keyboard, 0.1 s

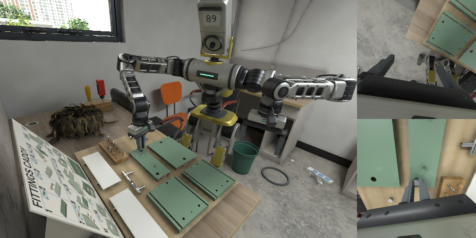R -146 483 694, 0 100 0, -54 0 -84, 13. L 310 342 537, 0 100 0, -84 0 55, 110. Base. Camera 533, 3 43 90, 100 -6 0

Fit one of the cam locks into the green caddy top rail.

R> f3 x13
